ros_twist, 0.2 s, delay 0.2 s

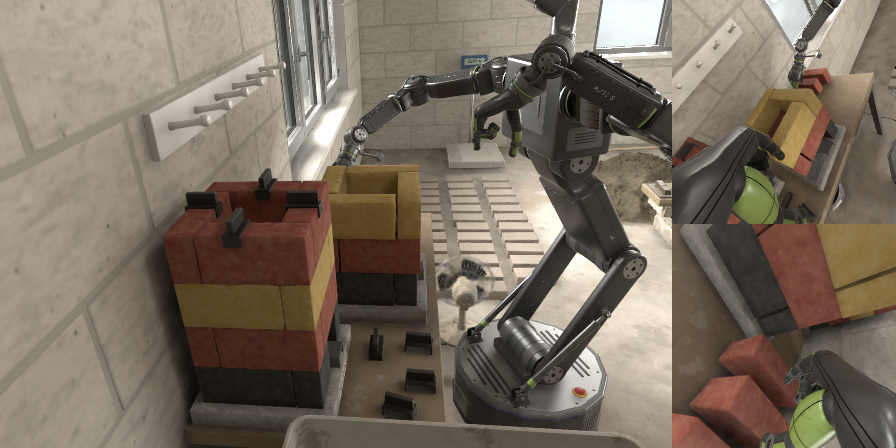R 615 -261 153, 44 -12 -89, 28 96 1, 44, tips 15 6 125, 15 87 126, 6 43 74, -9 40 66, -21 39 60. L 361 300 463, 1 -1 -100, -58 82 -1, 44, tips 15 -7 124, 15 -87 125, 6 -43 74, -10 -40 66, -21 -39 60. Base. Camera 887 1246 813, -16 -88 -44, -98 21 -7

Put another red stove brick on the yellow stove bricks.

right_twist: {linear: {x: -0.012, y: 0.004, z: -0.037}, angular: {x: 0.06, y: -0.01, z: -0.06}}
right_gripper: {position: 0.037}
right_thumb: {thumb_x: -0.001, thumb_y: 0.022, thumb_z: 0.000}
right_index: {index_x: 0.000, index_y: -0.015, index_z: 0.000}
right_middle: {middle_x: 0.000, middle_y: 0.000, middle_z: 0.000}
right_ring: {ring_x: 0.000, ring_y: 0.000, ring_z: 0.000}
right_little: {little_x: 0.000, little_y: 0.000, little_z: 0.000}
left_twist: {linear: {x: 0.000, y: 0.000, z: 0.000}, angular: {x: 0.00, y: 0.00, z: 0.00}}
left_gripper: {position: 0.043}
left_thumb: {thumb_x: 0.000, thumb_y: 0.000, thumb_z: 0.000}
left_index: {index_x: 0.000, index_y: 0.000, index_z: 0.000}
left_middle: {middle_x: 0.000, middle_y: 0.000, middle_z: 0.000}
left_ring: {ring_x: 0.000, ring_y: 0.000, ring_z: 0.000}
left_little: {little_x: 0.000, little_y: 0.000, little_z: 0.000}
cmd_vel: {linear: {x: 0.000, y: 0.000}, angular: {z: 0.00}}
